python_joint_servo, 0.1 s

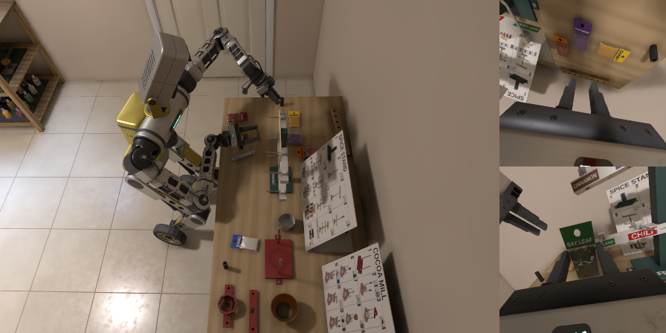R joints 46 5 -91 110 -46 -74 -90, 410 146 142, 89 45 10, 46 -88 -13, 49. L joints 116 76 -101 126 72 -72 67, 464 301 215, 64 0 -77, -19 97 -16, 26. Torso joints 281. Base. Camera 720 -801 1402, -19 51 -84, 95 30 -4
right.servo_j([0.811, 0.096, -1.585, 1.918, -0.806, -1.288, -1.577])
right.gripper.move(0.049)
left.servo_j([2.021, 1.331, -1.758, 2.195, 1.263, -1.263, 1.174])
left.gripper.move(0.026)
torso.move(0.281)
base.move(0.000, 0.000, 0.000)

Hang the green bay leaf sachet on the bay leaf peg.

right.servo_j([0.784, 0.032, -1.577, 1.873, -0.772, -1.431, -1.710])
right.gripper.move(0.048)
